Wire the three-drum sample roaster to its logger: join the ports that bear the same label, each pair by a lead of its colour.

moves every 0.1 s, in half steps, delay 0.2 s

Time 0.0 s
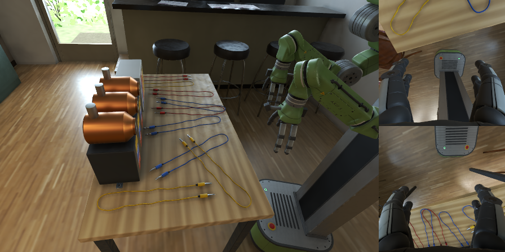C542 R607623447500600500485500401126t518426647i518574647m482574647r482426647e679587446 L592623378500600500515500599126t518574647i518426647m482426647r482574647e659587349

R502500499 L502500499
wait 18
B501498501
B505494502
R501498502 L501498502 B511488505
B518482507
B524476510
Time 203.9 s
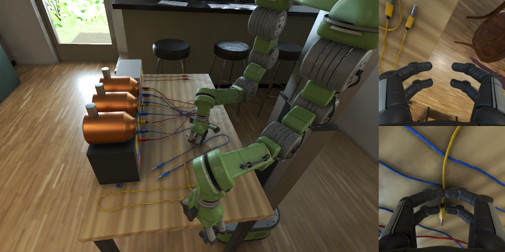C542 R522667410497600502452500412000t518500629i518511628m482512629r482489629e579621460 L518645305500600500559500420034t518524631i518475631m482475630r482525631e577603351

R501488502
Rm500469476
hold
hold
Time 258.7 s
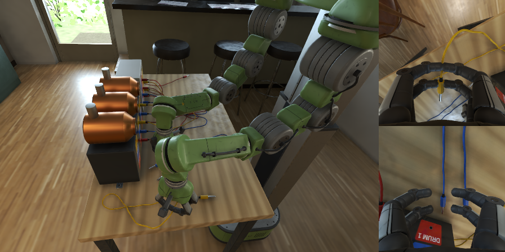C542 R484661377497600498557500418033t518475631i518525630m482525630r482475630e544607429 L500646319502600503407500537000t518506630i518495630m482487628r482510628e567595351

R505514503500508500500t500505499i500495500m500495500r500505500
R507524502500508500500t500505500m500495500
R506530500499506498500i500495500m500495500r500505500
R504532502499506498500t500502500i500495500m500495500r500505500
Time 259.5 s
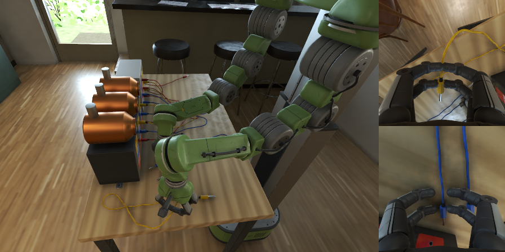C542 R485670377498600498552500414017t518482630i518515630m482515630r482484630e545609429 L500646319502600503407500537000t518506630i518495630m482487628r482510628e567595351

Ri500496500m500498500r500502500
Rt500504501i500496501m500501500r500499500
Rt500504501i500496501
R503502503i500495501
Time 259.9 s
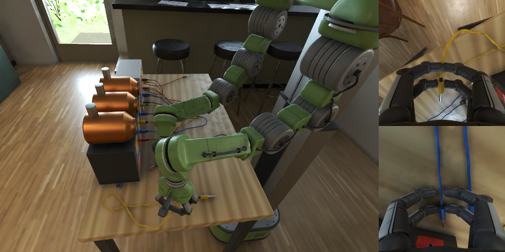C542 R485670377498600498552500414009t518486630i518511630m482513631r482486631e545609429 L500646319502600503407500537000t518506630i518495630m482487628r482510628e567595351

Rt500504500i500495500
Rt500504500i500495500
Rt500504500i500495500
Rt500504500i500495500
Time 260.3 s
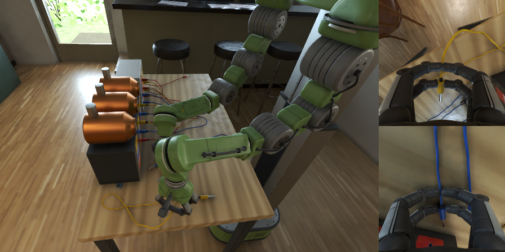C542 R485670377498600498552500414000t519490631i518506631m482514631r482485631e545609429 L500646319502600503407500537000t518506630i518495630m482487628r482510628e567595351

Rt500504497i500492495m500492496r500507496
Rt500512491i500480485m500480487r500520488
Rt500520483i500471473m500471477r500529478
Rt500521483i500470472m500470476r500530477
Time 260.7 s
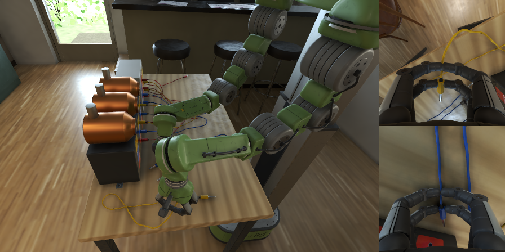C542 R485670377498600498552499414000t519492630i518505630m482511629r482487629e545609429 L500646319502600503407500537000t518506630i518495630m482487628r482510628e567595351

Rt500520484
hold
Ri500472474
hold
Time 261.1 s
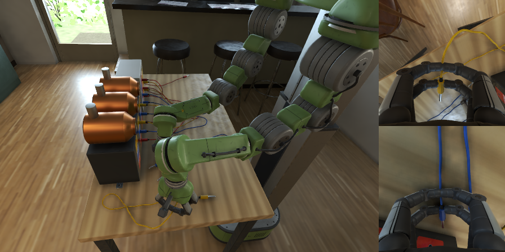C542 R485670377498600498552500414000t519494629i518503629m482511629r482488629e545609429 L500646319502600503407500537000t518506630i518495630m482487628r482510628e567595351

Ri500472475
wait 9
R501486502
R501470504
R499444514501502502500
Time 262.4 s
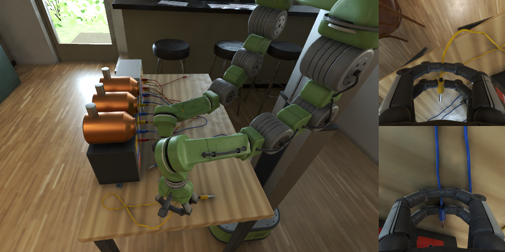C542 R485670377498600498552500414000t519494629i518503629m482511629r482488629e545609429 L500646319502600503407500537000t518506630i518495630m482487628r482510628e567595351

R499426527500504500500
R497408542500508500500
R496402556500510500500
R494400563500510500500
